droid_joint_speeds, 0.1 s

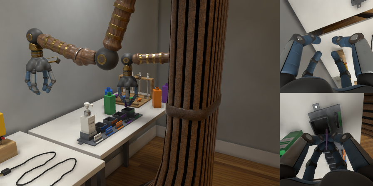R joints -17 -17 -3 103 -1 -86 -100, 381 -123 112, 0 0 -100, -50 86 0, 7, tips 0 -13 179, 14 1 178, 1 14 179, -13 -1 178. L joints 30 13 -20 95 5 -107 17, 614 363 281, 0 -1 -100, -91 -43 0, 50, tips 0 35 178, 34 0 179, 0 -35 179, -35 0 179. Torso joints 688. Base. Camera -549 1271 698, 49 -82 -30, -86 -52 0

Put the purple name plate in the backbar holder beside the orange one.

[-0.26, -0.01, -0.29, -0.27, -0.07, 0.27, -0.09, 1.00, 0.000, 0.000, 0.000, 0.000, 0.000, 0.000, 0.000, 0.000, 0.000, 0.000, 0.000, 0.000, 0.00, 0.00, 0.00, -0.01, 0.00, 0.00, 0.00, 0.74, 0.000, 0.000, 0.000, 0.000, 0.000, 0.000, 0.000, 0.000, 0.000, 0.000, 0.000, 0.000, 0.000, 0.000, 0.000, 0.00]
